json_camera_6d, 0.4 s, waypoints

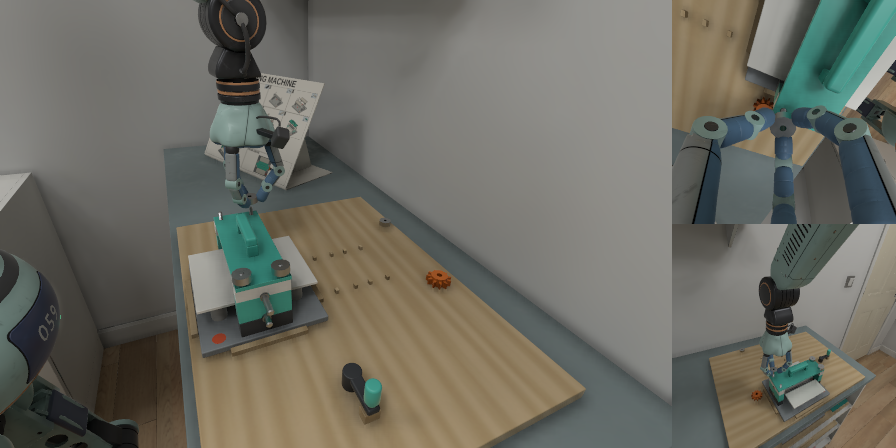R -143 -48 581, -3 87 50, -96 12 -27, 19, tips 0 -18 146, 15 8 147, -16 8 146. Base. Camera 1237, 3 -87 -49
{"arm": {"position": [-0.143, -0.048, 0.581], "rotation": [0.294, 0.481, -0.826, -0.955, 0.121, -0.270], "gripper": 0.019, "thumb": [0.000, -0.018, 0.146], "index": [0.015, 0.008, 0.147], "middle": [-0.016, 0.008, 0.146]}, "base": [0.000, 0.000, 0.000]}

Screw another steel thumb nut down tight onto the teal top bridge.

{"arm": {"position": [-0.143, -0.046, 0.583], "rotation": [0.295, 0.473, -0.830, -0.955, 0.118, -0.272], "gripper": 0.004, "thumb": [0.000, -0.013, 0.144], "index": [0.007, 0.005, 0.143], "middle": [-0.007, 0.004, 0.142]}, "base": [0.000, 0.000, 0.000]}
